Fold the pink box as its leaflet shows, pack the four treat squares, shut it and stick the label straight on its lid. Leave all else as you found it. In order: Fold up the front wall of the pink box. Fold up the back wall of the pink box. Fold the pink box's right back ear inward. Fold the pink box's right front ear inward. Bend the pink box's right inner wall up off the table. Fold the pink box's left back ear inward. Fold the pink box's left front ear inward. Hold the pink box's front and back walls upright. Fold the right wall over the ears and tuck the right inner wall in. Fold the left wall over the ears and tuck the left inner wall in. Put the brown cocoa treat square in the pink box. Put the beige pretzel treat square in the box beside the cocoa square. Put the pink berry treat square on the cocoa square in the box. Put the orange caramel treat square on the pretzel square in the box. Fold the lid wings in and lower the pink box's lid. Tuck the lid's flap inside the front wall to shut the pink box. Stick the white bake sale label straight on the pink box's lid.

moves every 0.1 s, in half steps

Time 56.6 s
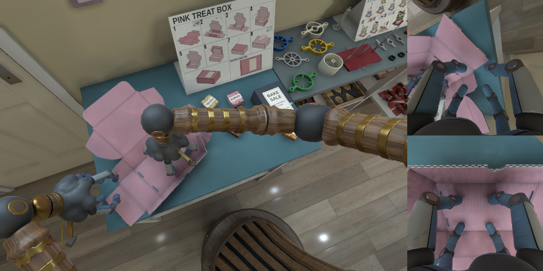C567 R474684310500600500400500494086t500446679i553500679m501552679r448500679e579623313 L422677278529590532440543432062t500541679i540500679m500459678r461500679e471634179

R504524499 L485512521t500499500
R504526499m499503501r497501501 L494508511i499500500r501500500
Rt500499501m499504501r496501501
Ri502500501
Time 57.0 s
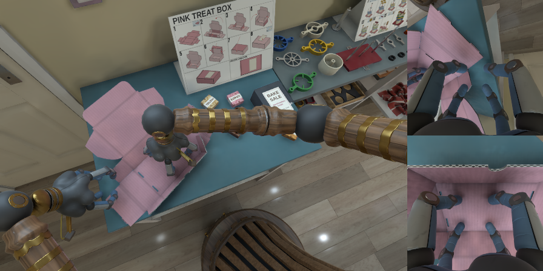C567 R474684310500600500400500494087t500446678i554500678m500553678r447500678e578623312 L419679280528591532440542432061t500540679i539500679m500460678r461500678e468632181

Lt500499500i501500500r499500500
Ri502500502m499505502r495501502
Rt500498502i503500502
Rm499506502r494501502 L503498501
L503498503
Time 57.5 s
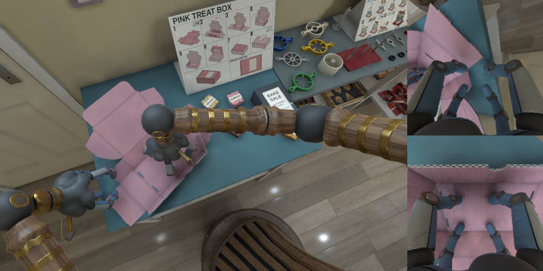C567 R474684310500600500400500494087t500446679i554500678m500553678r447500678e578623313 L420679280528591532440542432060t500540678i540500679m500460678r460500679e468633181

Rt500497501m499506502r493501502
Ri504500502m499507502
hold
Rm499508502r493501502
Rt500496501i505500502 L506500504
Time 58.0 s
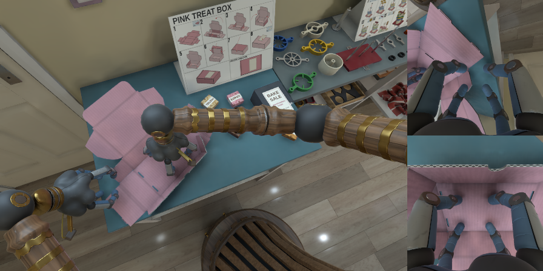C567 R474684310500600500400500494087t500446679i554500678m500553678r446500678e578623313 L420679280528591532440542432060t500540678i540500679m500460678r460500679e468633181

Rr493501503 L513500512
Ri505500503m498508503r493501503 L527498526
Rm498508503 L539498541
R504526499500500500500i506500503r492501503 L546498529502498499500
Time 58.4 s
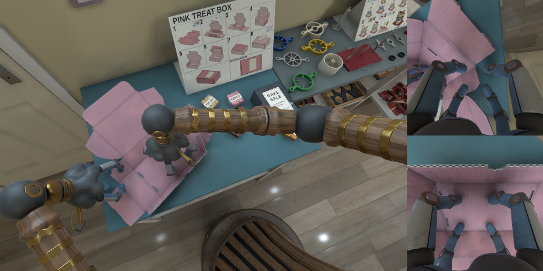C567 R474684310499600500400499494089t500446679i553500679m500555679r446499679e578623313 L426679287528591532440542432060t500540678i540500679m500460678r460500679e469633183

Rt500496501m498508502 L546498497504500499500
L547498471505500496500
Ri507501502 L548498464506500493500
Rr491502502 L550494470509500490500
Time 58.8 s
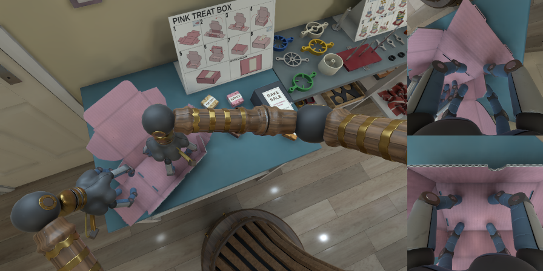C567 R474684310499600500400499494091t500446679i553499679m500557679r446499679e578623312 L436679281530588536442547433060t500540678i540500679m500460678r458500679e479638179

Rt500496501m499505501 L552488484515500488500
L550486502516502485500r503500500
Ri508501502 L547484521517502483500
Rm499502501 L542488535517500483500
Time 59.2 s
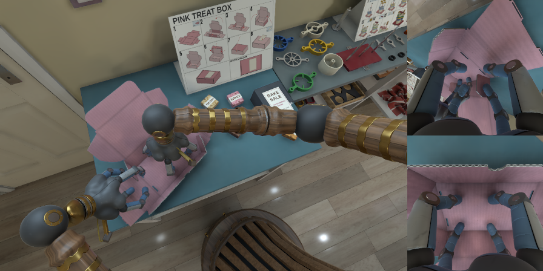C567 R474684310499600500400499494093t500446679i554499679m500558679r446499679e578623312 L447675283540579546448561440060t500540678i540500679m500460678r460502679e488642176

Ri508502502r490503502 L538496543518500485500
Rt500495501m499501501 L530504540516502487500
Ri509502502m499500501 L519508533513500489500
Rm499499501 Lr500498499
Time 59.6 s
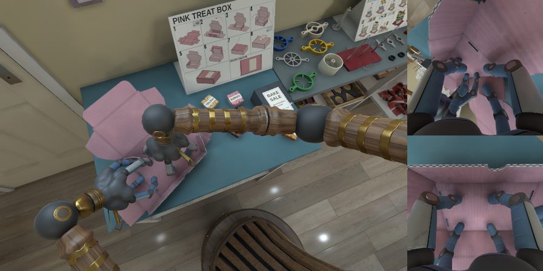C567 R474684310499600500400499494093t500445679i554499679m500558679r446499679e578623312 L453676291547570554454571447060t500539678i540500679m500460678r462500679e489642177

Rr489503502 L495502493499500503500r500498499
Rm499498501 L484498470492500512500r499499500
Ri510503502 L474496450485498521500
Rm499497501 L469496437480496525500r498500501
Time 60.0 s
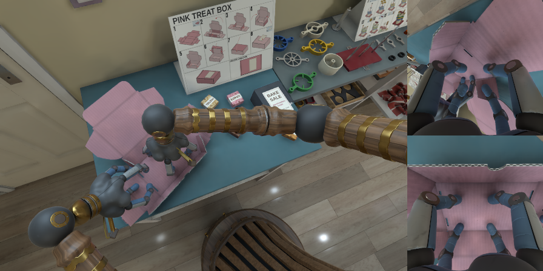C567 R474684310499600500400499494093t500445679i554499679m500558679r443500679e578623312 L448676283538579548447562441060t500539678i540500679m500460678r461499678e491643176

Rr492503502 L466496429479496528500r498501500
Rm499496500r493503502 L479498424483496528500r499501500
Rt500496502i509503502r494503502 L502502418491496527500
Rt500500501i501501500m500497499r500501500 L526506419497496527500
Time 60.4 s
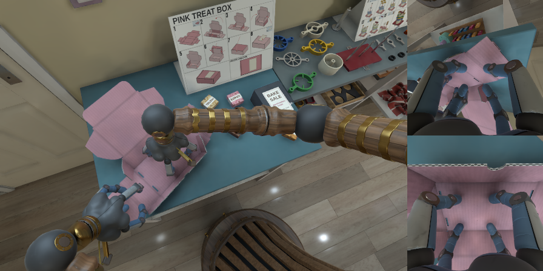C567 R474684310499600500400499494093t500445679i556500679m500557679r442500679e578623312 L445676266520588543439545435060t500540679i540500679m500460678r460500678e503645172

Rt500501500i498501500r502500500 L543508428501494525500
Ri497500500 L550508446504494520500
Rr503499500 L550506491
L538502532500500504500
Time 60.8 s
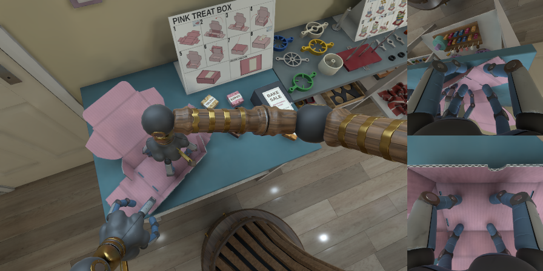C567 R474684310500600500400500494092t500446679i556501678m500557679r442501678e578623313 L455677259508589545436540434060t500539678i540500679m500460678r460500678e529647170

L504500548500502500500
L474500544503502497500
L461498543509502490500
L464496546512502487500
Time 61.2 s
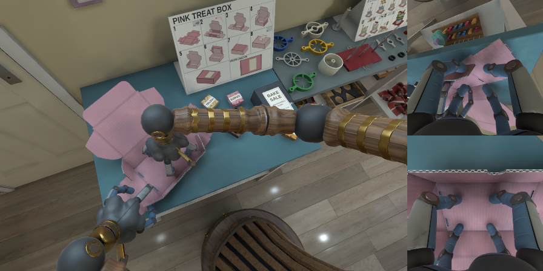C567 R474684310500600500400500494092t500445679i556500678m500557678r442501678e578623313 L450677269513587548437545436060t500539678i541500679m500460678r460500678e519647171

L476496548508504477500
L492498550504508471500i498500500
L504500550500510468500
L518500547502508467500i497498500r497500502
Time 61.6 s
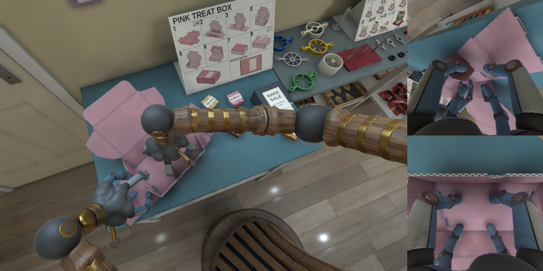C567 R474684310500600500400500494092t500445679i556500678m499557678r441500678e578623313 L449677280534581549445559441060t500539678i541502679m500460678r461500678e499645174

L529500542506506472500e453490507
L535502536513504478500
L534502526513500484500i499498500
L527502513509500490500i500498500
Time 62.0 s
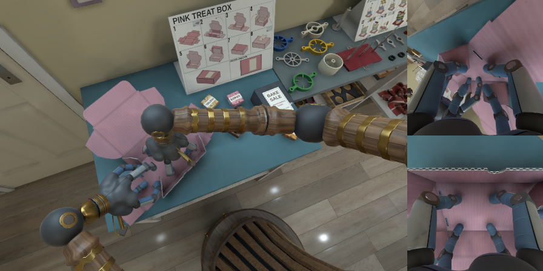C567 R474684310500600500400500494092t500445679i556500678m499557678r441500678e578623313 L457677287546571553453571447060t500539678i538500679m500460678r460500679e494643175

L509500501505500496500
L494500490i501498500
L477500475i502499500
L465498464
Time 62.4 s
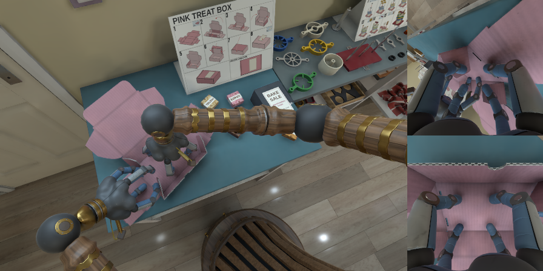C567 R474684310500600500400500494092t500445679i556500678m499557678r441500678e578623313 L454677283547570554454572448060t500539678i538498679m500460678r460500679e495644174

L457496456i502501500
L454496453
L453498452i501501500
L454494453500498494500i500501500
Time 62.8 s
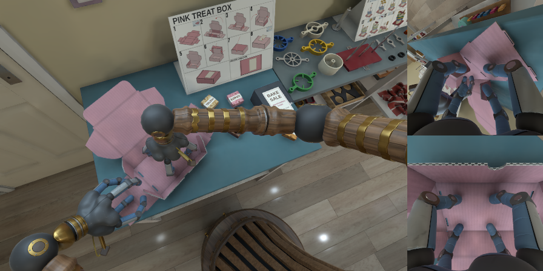C567 R474684310500600500400500494092t500445679i556500678m499557678r441500678e578623313 L444676273547569555455572448060t500539678i540499679m500460678r460500679e492643172

L465484466502492471500
L477474479502486450500
L483472483503484441500
L485470482504484438500t500504500i504500500m500496500r496500499
